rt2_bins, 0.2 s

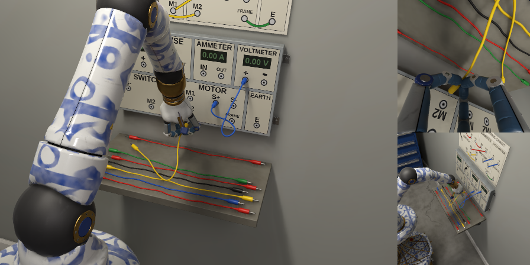R 644 16 925, 41 1 -91, -6 100 -2, 1, tips 0 -13 133, 1 2 133, -10 6 132. Base. Camera -290 -312 1456, 85 25 -47, 30 -95 5

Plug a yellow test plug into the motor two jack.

0 129 128 128 128 127 128 255 128 126 130 130 129 131 126 130 131 128 128 128
